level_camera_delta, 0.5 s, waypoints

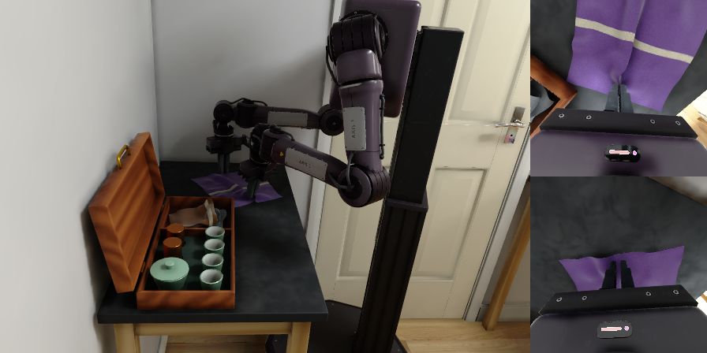R -111 574 1298, 1 100 -2, 88 0 47, 7. L -8 570 1125, -16 97 18, 74 0 67, 3. Base. Camera 600, 3 41 91, 100 -6 0

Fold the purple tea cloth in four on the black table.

R500509505495497497546 L500500500500500500501 B500500500
